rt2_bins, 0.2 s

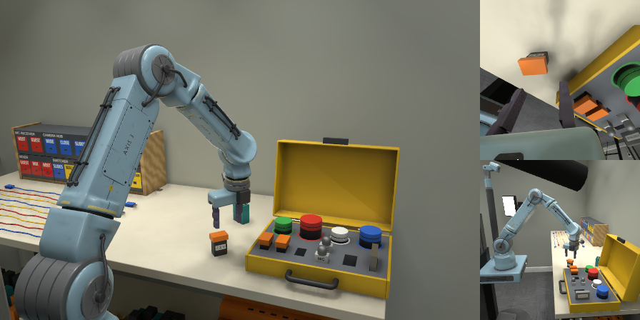R 559 -83 106, 3 5 -100, 81 -59 0, 56. Base. Camera -336 -465 544, 89 37 -27, 38 -93 -2

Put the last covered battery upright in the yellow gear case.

0 127 142 121 120 132 111 57 128 128 128
